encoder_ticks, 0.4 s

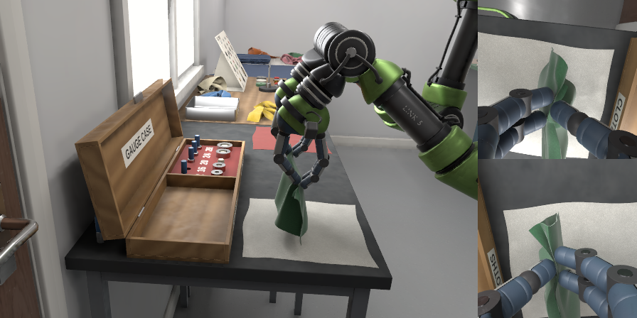R joints -23 5 124 -15 -92 -162, 481 -81 151, -1 0 -100, -100 0 1, 0, tips 0 -10 146, 12 6 147, -12 7 147. L joints -23 4 125 -14 -91 -162, 481 84 152, 0 0 -100, 100 0 0, 0, tips 0 3 144, 12 -12 147, -12 -16 146. Torso joints 678. Base. Camera 556 800 464, 5 -93 -36, -100 -6 3
1784,2102,3461,1880,1005,201,0,0,-10,146,12,6,147,-12,7,147,1790,2099,3467,1883,1008,200,0,0,3,144,12,-12,147,-12,-16,146,678,0,0,2048

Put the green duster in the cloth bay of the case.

1828,2175,3358,1906,1045,175,0,0,2,141,12,-2,144,-12,-2,143,1817,2177,3355,1900,1048,188,0,0,-3,141,12,-4,144,-12,-12,144,678,0,0,2048
